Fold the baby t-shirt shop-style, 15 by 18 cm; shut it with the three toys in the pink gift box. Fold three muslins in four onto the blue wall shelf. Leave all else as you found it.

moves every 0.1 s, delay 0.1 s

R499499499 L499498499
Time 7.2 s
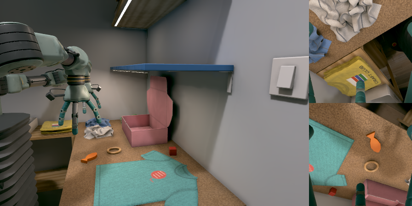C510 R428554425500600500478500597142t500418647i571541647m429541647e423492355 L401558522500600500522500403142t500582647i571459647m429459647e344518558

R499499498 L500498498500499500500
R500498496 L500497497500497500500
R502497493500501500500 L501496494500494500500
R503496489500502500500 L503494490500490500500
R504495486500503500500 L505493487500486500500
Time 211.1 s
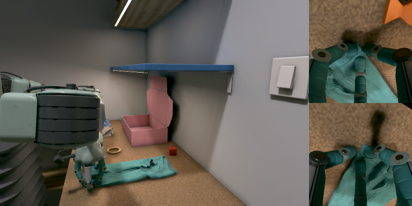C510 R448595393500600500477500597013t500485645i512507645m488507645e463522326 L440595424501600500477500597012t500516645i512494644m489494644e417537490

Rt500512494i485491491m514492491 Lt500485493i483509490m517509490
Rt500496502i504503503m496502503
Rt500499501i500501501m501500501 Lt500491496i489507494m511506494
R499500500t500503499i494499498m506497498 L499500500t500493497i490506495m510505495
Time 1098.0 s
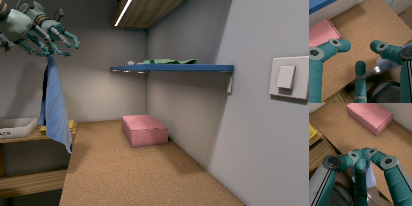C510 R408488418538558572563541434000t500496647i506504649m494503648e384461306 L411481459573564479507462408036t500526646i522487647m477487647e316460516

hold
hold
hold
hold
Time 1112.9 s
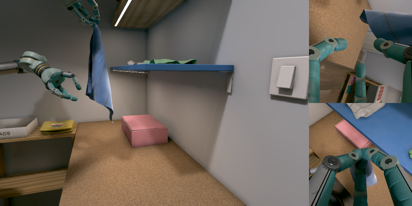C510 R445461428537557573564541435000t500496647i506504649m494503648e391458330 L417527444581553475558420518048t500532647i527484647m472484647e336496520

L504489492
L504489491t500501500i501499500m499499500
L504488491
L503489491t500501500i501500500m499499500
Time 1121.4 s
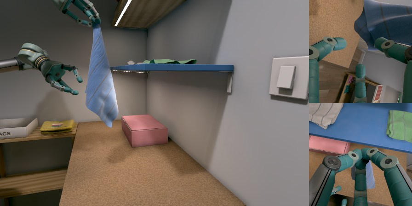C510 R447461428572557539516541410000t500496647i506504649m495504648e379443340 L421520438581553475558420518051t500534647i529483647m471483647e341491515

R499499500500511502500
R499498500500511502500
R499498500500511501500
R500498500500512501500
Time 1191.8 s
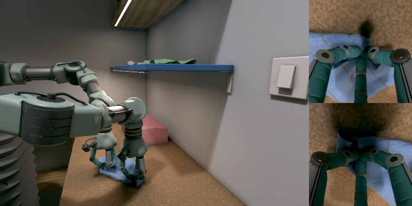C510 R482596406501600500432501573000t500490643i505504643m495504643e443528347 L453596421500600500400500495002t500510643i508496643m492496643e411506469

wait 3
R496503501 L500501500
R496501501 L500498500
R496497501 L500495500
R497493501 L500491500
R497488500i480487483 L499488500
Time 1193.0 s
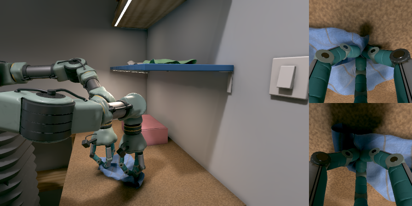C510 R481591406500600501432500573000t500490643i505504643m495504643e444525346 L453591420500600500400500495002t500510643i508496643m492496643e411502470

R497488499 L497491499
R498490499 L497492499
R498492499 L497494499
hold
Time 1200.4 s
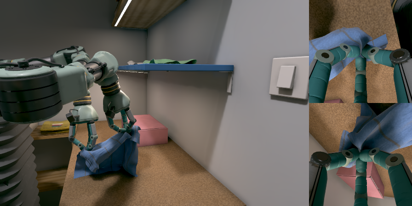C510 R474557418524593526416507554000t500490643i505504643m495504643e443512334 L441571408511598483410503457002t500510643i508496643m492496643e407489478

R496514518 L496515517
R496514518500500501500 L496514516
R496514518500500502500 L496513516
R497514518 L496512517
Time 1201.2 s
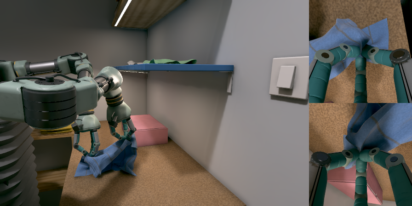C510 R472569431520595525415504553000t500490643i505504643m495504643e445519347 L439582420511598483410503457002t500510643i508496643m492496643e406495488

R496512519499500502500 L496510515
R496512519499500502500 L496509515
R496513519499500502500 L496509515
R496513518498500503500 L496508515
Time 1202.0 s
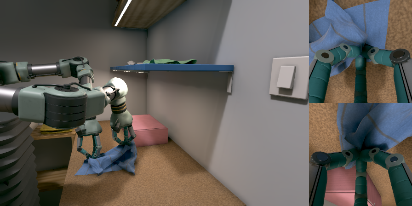C510 R469580446513597521415499553000t500490643i505504643m495504643e444524364 L438589432511598483410503457002t500510643i508496643m492496643e403500497

R496511517499500503500 L497505512
R496510515499500503500 L497504510
R497506511499500502500 L498502507
R498503506499500502500 L498501504
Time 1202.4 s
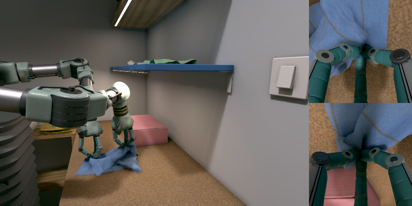C510 R468584452508598520415496552000t500490643i505504643m495504643e443527372 L437592436511598483410503457002t500510643i508496643m492496643e401501501

R499500503
R499499500
hold
hold
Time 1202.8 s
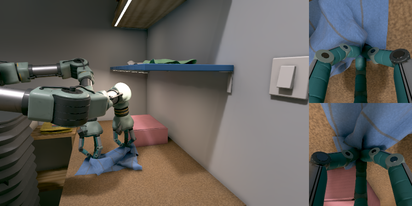C510 R468585453507598519415496552000t500490643i505504643m495504643e442527375 L437592437511598483410503457002t500510643i508496643m492496643e401501502

hold
hold
L499499499
R499499499
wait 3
R498498501 L498499500
R497498503 L498499501
R494498508 L497499504
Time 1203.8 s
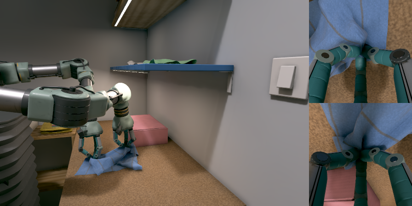C510 R468585453507598519415496552000t500490643i505504643m495504643e442527374 L437592437511598483410503457002t500510643i508496643m492496643e401502502

R492498511500500501500 L496499506
R490499514 L495499507
R490499515499500501500 L495499508
R489499516499500501500 L495498509
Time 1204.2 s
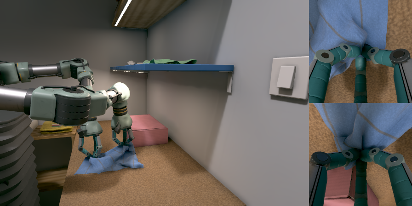C510 R465585458506598519415495552000t500490643i505504643m495504643e442527378 L436592439511598483410503457002t500510643i508496643m492496643e400501504

R490498516500500502500 L495498510
R489498516 L495499509
R489499515500499501500 L495499509
R489499515500499501500 L495499510
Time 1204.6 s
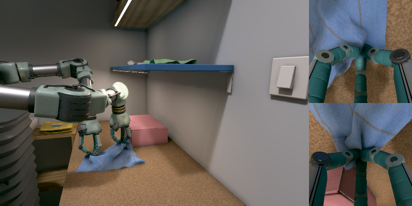C510 R461585464504598519415493552000t500490643i505504643m495504643e440527384 L434592443511598483410503457002t500510643i508496643m492496643e398501507

R490499515500500501500 L494498511
R489499516500500501500 L494499511
R489499516500500501500 L494499511
R490499514500500501500 L494499511
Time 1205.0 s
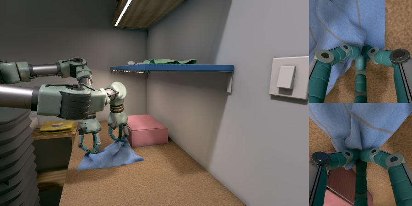C510 R457586470502598518415492552000t500490643i505504643m495504643e437527391 L433592447511598483410503457002t500510643i508496643m492496643e396501511

R491499512500500501500 L494499510
R493499509500500501500 L495499507
R495499506 L497499504
hold
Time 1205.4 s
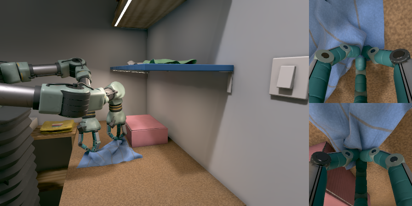C510 R455586475500598518415491552000t500490643i505503643m495504643e435526396 L431592451511598483410503457002t500510643i508496643m492496643e393500514

hold
R499498499500500500500
hold
hold
hold
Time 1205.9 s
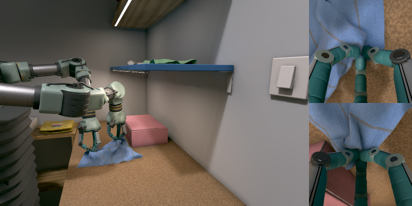C510 R454586476500598518415491552000t500490643i505503643m495504643e435526397 L431592452511598483410503457002t500510643i508496643m492496643e393500514

hold
R499499498
L499499498
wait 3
Rt500515492i482489486m518488486 Lt500486492i481511486m519510487
Rt500507497i492495495m508494494 Lt500494497i490505494m510505495
Rt500496502i505503502m495502502 L499498499t500505502i504498501m496497502
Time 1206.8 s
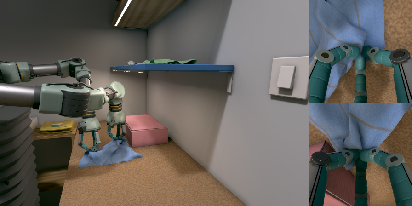C510 R454586476500598518415491552000t500490644i505503643m495504643e435526397 L431592451511598483410503457002t500510643i508496643m492496643e393500514

Rt500493503i510505504m490504503 Lt500509503i508495503m492495503
Rt500492503i511506504m489505504 Lt500509504i510494504m491494504
Ri507504502m492504502 Lt500506502i507496503
Rt500498501m497501501 Lt500502501i503499501m497498501
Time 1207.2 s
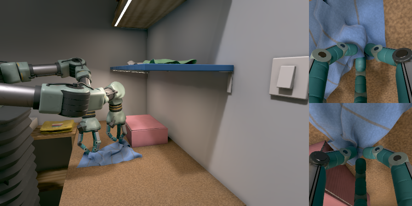C510 R454586476500598518415491552017t500483647i514508647m486508647e435526397 L431592451511598483410503457020t500518647i515491646m485492646e393500514

hold
Rt500498500i502501500m499501500 L499498499t500501500i501499500m499499500
hold
R499498498t500497499i503502500m497502500 L499496499t500504500i503498500m497498500
R499497498 L499495499
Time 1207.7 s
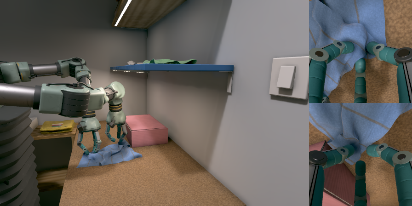C510 R454586476500598518415491552024t500480647i518510647m483510647e435526397 L431592451511598483410503457025t500521647i518490647m482490647e393500514

R499496498t500496500i504502500m496502500 L498492499t500504500i504498500m496498500
R499494499 L498490498
R499493499t500496500i504502500m496502500 L497487498t500504500i504498500m496498500
R499492498t500497500 L497485497501498501500
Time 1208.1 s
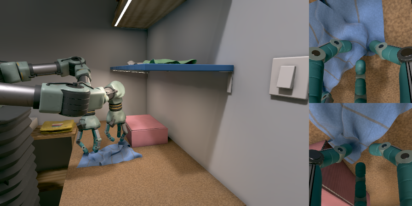C510 R454584476500598518415491552032t500476647i521512647m479512647e435525397 L430589451512598483410503457034t500525647i522488647m478488647e392498515

R499492498t500496500i503502500m496502500 L497483496502496501500t500503500i503498500m497498500
R500491497 L497481493503494502500
R501492497i502502500 L497482493503493502500t500502500i502499500m498499500
R501493497t500499500m499501500 L498486494502494502500
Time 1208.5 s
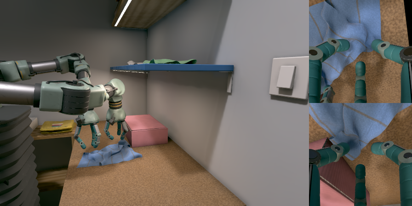C510 R455582475500598518415491552039t500472647i524514647m476514647e435524397 L430583450511598486412503452040t500528647i524486647m476486647e392494513

Rt500499500 L498491496
L499495498501499500500
L499498499
hold
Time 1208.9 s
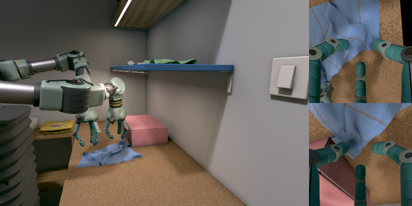C510 R455581475500598518415491552042t500471647i525515647m475514647e436523396 L429580449510599488414503449042t500529647i525486647m475486647e393491511

hold
R501498494499500500500 L499499497500498501500
R503498490i501500500m499500500 L499499495501497501500
R508498482497500499500 L498499490502495502500
R512499476496500499500t500499500m499501500 L498498487503493503500t500501500i501499500m499499500
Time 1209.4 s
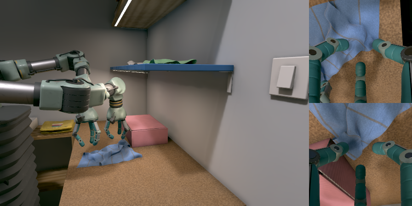C510 R456581473500599516415492552042t500471647i525515647m475514647e437523394 L429580448509599489416502446042t500529647i525486647m475486647e394491509

R516499473496500499500 L499498484503491503500
R518499473496500499500t500498500i501501500m499501500 L499498484503490503500
R519499475496500499500t500499500 L498499484503490503500
R520499476496500499500t500499500m499500500 L498499484503490503500t500501500i501500500m499500500
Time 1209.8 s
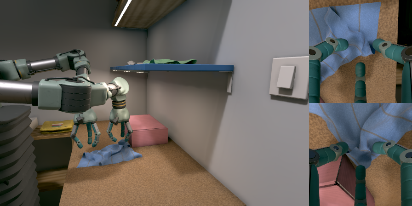C510 R461581464502599512415495552044t500470647i526515647m474515647e439521390 L429580444507600493421501438044t500530647i526485647m474485647e398490504

R521500477497500500500i501500500 L499500484503490503500
R523501478497500500500t500499500i501500500m499501500 L499502484503489503500i501499500m499499500
R524502480497500501500 L499503485502489503500
R523503483497500501500 L499503485502490503500
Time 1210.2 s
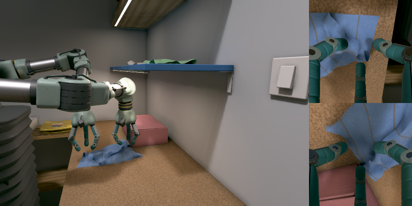C510 R470582455502600507415498552046t500469647i527515647m473515647e440520386 L429581438503600498431501428046t500531647i527485647m473485647e402490497

R518502487497500501500 L500502489501492502500
R512501491 L499501492501495501500
R506499495 L499500496500497500500
R501499498
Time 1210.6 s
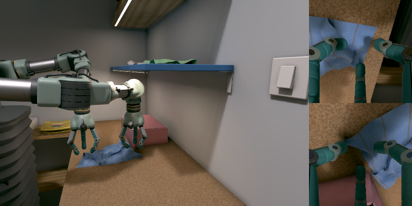C510 R478583450500600504415498552047t500468647i527516647m473516647e440519388 L429582433500600500439500421047t500531647i527484647m473484647e404492491

hold
L499499500
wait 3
R498499500 L499499501
hold
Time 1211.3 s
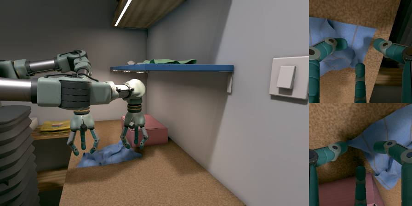C510 R479583450500600503415499552047t500468647i527516647m473516647e439519388 L429582433500600500440500420047t500531647i527484647m473484647e404492491

hold
hold
R504500502501500498500
R510502504502501495500
R514504505502501493500
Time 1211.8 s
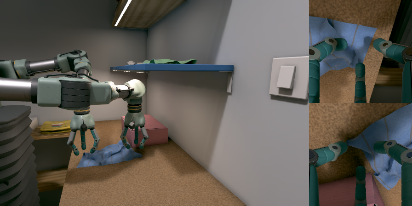C510 R479583450501600504415499552047t500468647i527516647m473516647e439519389 L429582433500600500440500420047t500531647i527484647m473484647e404492491

R514505504502501493500
R513506504502500493500
R512508504502500493500
R511511504502500494500
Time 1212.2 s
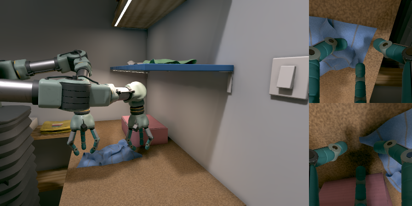C510 R485586452510599506415505553047t500468647i527516647m473516647e438521391 L429582433500600500440500420047t500531647i527484647m473484647e404492491

R510512503502500495500
R506508502
R501502500501500498500
R498499499
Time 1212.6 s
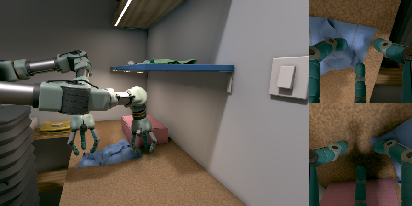C510 R490590454516598508416509553047t500468647i527516647m473516647e437524394 L429582433500600500440500420047t500531647i527484647m473484647e404492491

hold
hold
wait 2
R498500499
R498501499
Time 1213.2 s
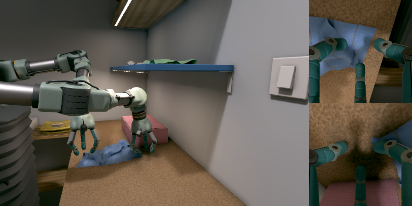C510 R490591454516598509416509553047t500468647i527516647m473516647e437524393 L429582433500600500440500420047t500531647i527484647m473484647e404492491

R498502499
R498501499
R498502499
R498502499
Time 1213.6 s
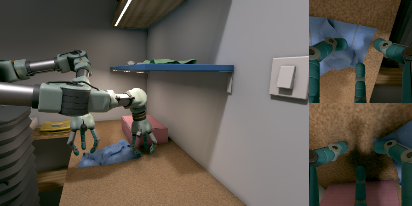C510 R490592454516598509416509553047t500468647i527516646m473516647e437525393 L429582433500600500440500420047t500531647i527484647m473484647e404492491

R499503498
R499502499
R498502499
R497501499
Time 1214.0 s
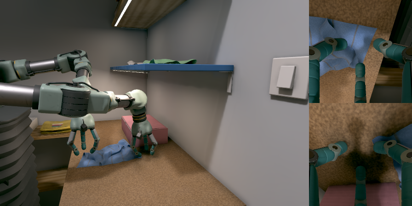C510 R490593454516598509416509553047t500468647i527515647m473516647e436526394 L429582433500600500440500420047t500531647i527484647m473484647e404492491

R497501499
R498502499
hold
R498498499i501502501
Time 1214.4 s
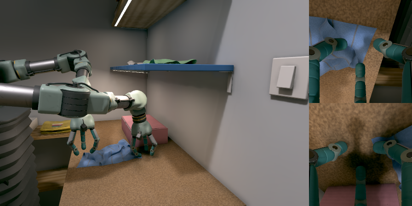C510 R490594454516598509416509553047t500468647i527515646m473516647e436526394 L429582433500600500440500420047t500531647i527484647m473484647e404492491

hold
Ri502502501
hold
hold
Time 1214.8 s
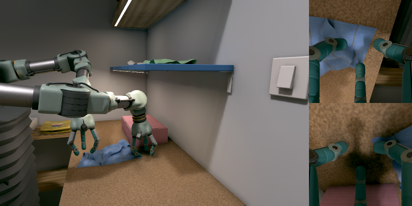C510 R490594454516598509416509553047t500468647i527515646m473516647e436526394 L429582433500600500440500420047t500531647i527484647m473484647e404492491

hold
R498499499
R499501499i502502501
hold
R498502499
hold
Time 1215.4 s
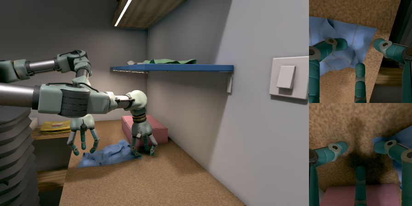C510 R490594454516598509416509553047t500468647i527516646m473516647e436526394 L429582433500600500440500420047t500531647i527484647m473484647e404492491

hold
R499502498
R500502495i503502501
R501502492
R502502488
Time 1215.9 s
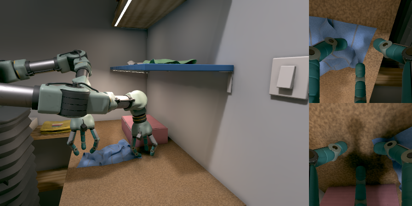C510 R490594453516598509416509553047t500468647i525518646m473516647e437526393 L429582433500600500440500420047t500531647i527484647m473484647e404492491

R503501486
R504501484i506499502
R504501485i507498502
R504502485i508498503
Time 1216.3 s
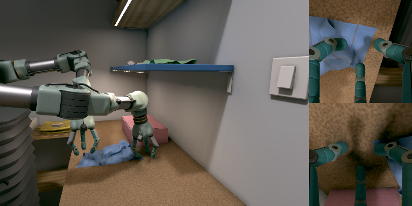C510 R492594449516598509416509553046t500468647i524518646m473516647e438526389 L429582433500600500440500420047t500531647i527484647m473484647e404492491

R503502486
R503502485i509498503
R503502487i510497502
R502503490i511497502
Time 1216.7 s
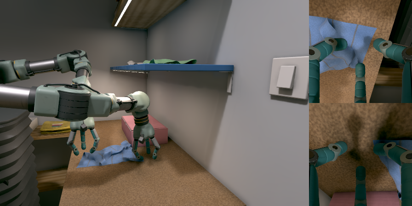C510 R493594445516598509416509553046t500468647i524517646m473516647e440526384 L429582433500600500440500420047t500531647i527484647m473484647e404492491

R501503493
Ri511498502
Ri511498502
Ri512498502
hold
R499500497i512499502 L499500499
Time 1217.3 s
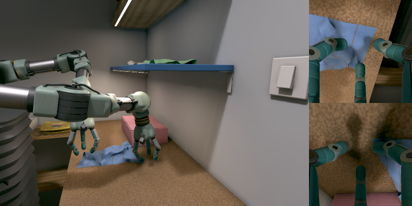C510 R493594444516598509416509553046t500468647i526515646m473516647e440526383 L429582433500600500440500420047t500531647i527484647m473484647e404492491

R499496497 L499502500
R497491497 L499504500500499500500
R493487497499500500500i507502501 L499507501500497500500
R487486498498500503500i499502500 L498509501500496500500i499501500m501501500
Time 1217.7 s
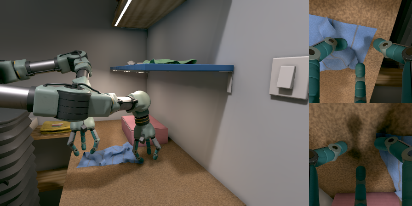C510 R493593443516598509416509553051t500468647i535514648m473516647e441525382 L429583433500600500440500420047t500531647i527484647m473484647e404493491

R479488500496500506500i493502499 L498511502500495500500
R473494501495500509500i491501499 L498510502500495500500
R471498502494500509500 L499510502500495500500
R475504500495500508500 L499510501500496500500
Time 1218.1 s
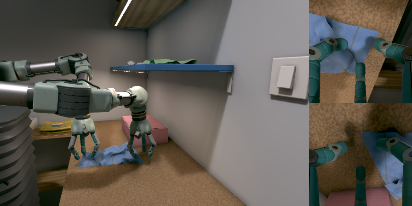C510 R487589443510599505416506553050t500468647i531516647m473516647e441522382 L429587434500600500445500416045t500531647i526485647m474485647e405496492

R482508500497500506500 L499511500
R489511499498500504500 L499511499500499499500
R494512499 L499509499
R497509499 L499506500
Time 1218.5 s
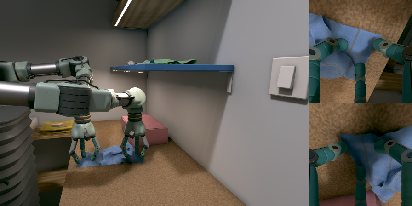C510 R479592443501600500415501553048t500468647i528516647m473516647e440523384 L429592434500600500448500414045t500531647i526485647m474485647e405499492

hold
L499500500
R499499499
hold
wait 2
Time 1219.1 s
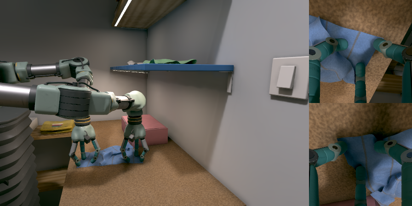C510 R479595443500600499415501553048t500468647i528516647m473516647e440525385 L428594434500600500448500414045t500531647i526485647m474485647e406501491

R498500499i499500499m500499499 L499500500
R498501499 L499501500
R499502499 L499502500
R499503500 L499502500
R498498499i499499500 L499498500
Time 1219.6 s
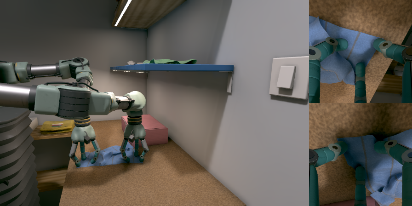C510 R479595443500600499415501553048t500469647i528516646m473516646e440525385 L428595434500600500448500414045t500531647i526485647m474485647e406501491

R498498499
hold
hold
Rm500500501
